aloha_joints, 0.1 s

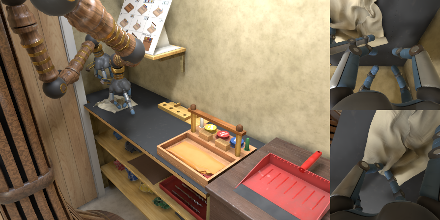R joints -23 55 -84 51 58 -70 84, 532 324 819, 1 5 -100, 99 -12 0, 11, tips 0 -20 179, 146 0 158, 0 11 180, -145 0 158. L joints 17 6 16 109 5 -98 -72, 575 515 927, 30 6 -95, -74 65 -19, 64, tips 0 42 179, 42 0 179, 0 -42 179, -42 0 179. Torso joints 523. Base. Camera -172 -1010 1531, 54 71 -46, 78 -63 -5
[0.301, 0.107, 0.277, 1.908, 0.084, -1.712, -1.256, 0.33, 0.000, 0.042, 0.179, 0.042, 0.000, 0.179, 0.000, -0.042, 0.179, -0.042, 0.000, 0.179, -0.397, 0.956, -1.463, 0.893, 1.014, -1.224, 1.461, 0.06, 0.000, -0.020, 0.179, 0.146, 0.000, 0.158, 0.000, 0.011, 0.180, -0.145, 0.000, 0.158, 0.523, 0.000, 0.000, 0.000]

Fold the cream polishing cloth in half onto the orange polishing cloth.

[0.301, 0.108, 0.277, 1.908, 0.084, -1.712, -1.256, 0.33, 0.000, 0.042, 0.179, 0.042, 0.000, 0.179, 0.000, -0.042, 0.179, -0.043, 0.000, 0.179, -0.399, 0.954, -1.465, 0.890, 1.013, -1.221, 1.461, 0.03, 0.000, -0.021, 0.179, 0.146, 0.000, 0.158, 0.000, 0.004, 0.180, -0.146, 0.000, 0.157, 0.522, 0.000, 0.000, 0.000]
